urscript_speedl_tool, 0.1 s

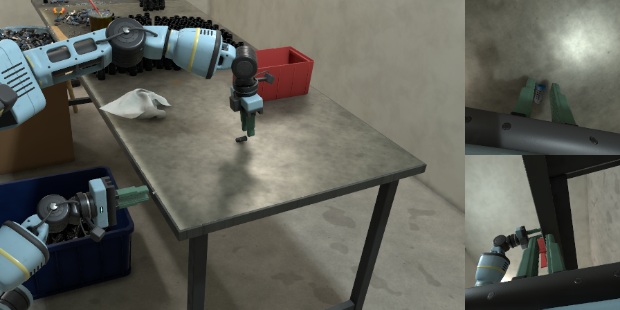R -167 735 996, 89 1 46, -1 100 0, 13. L 92 697 1284, 13 99 7, 41 1 -91, 24. Camera 735, 4 52 85, 100 -7 0

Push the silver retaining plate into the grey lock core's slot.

speedl(in_tool([0.000, 0.000, 0.028, 0.00, 0.00, 0.00]), a=5) # right
rq_move(226) # right
speedl(in_tool([-0.005, -0.005, 0.042, 0.00, 0.00, 0.00]), a=5) # left
rq_move(199) # left
